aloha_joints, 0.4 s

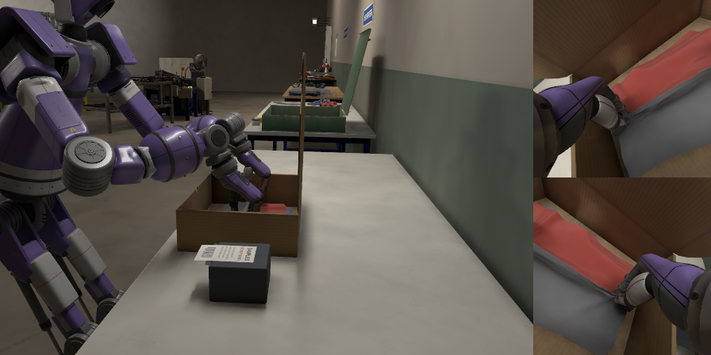R joints 63 31 -55 97 30 -80 50, 525 -115 849, -17 0 -99, 99 0 -17, 0, tips 16 37 126, 22 51 126, 3 50 125, -13 47 122. L joints 49 16 -29 96 14 -88 29, 525 114 848, -17 1 -99, -99 1 17, 0, tips 15 -40 125, 21 -53 126, 4 -50 126, -13 -47 122. Torso joints 467. Base. Camera 685 -1186 1251, -9 96 -25, 100 9 1
[0.854, 0.285, -0.515, 1.680, 0.251, -1.539, 0.512, 0.00, 0.015, -0.040, 0.125, 0.021, -0.053, 0.126, 0.004, -0.050, 0.126, -0.013, -0.047, 0.122, 1.108, 0.547, -0.961, 1.685, 0.526, -1.398, 0.877, 0.00, 0.016, 0.037, 0.126, 0.022, 0.051, 0.126, 0.003, 0.050, 0.125, -0.013, 0.047, 0.122, 0.467, 0.000, 0.000, 0.000]

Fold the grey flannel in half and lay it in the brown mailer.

[0.853, 0.286, -0.515, 1.681, 0.251, -1.539, 0.512, 0.34, 0.015, -0.018, 0.125, 0.021, -0.080, 0.127, 0.004, -0.073, 0.126, -0.013, -0.075, 0.122, 1.108, 0.547, -0.961, 1.685, 0.525, -1.398, 0.877, 0.33, 0.015, 0.017, 0.124, 0.022, 0.075, 0.126, 0.004, 0.076, 0.126, -0.014, 0.074, 0.123, 0.467, 0.000, 0.000, 0.000]
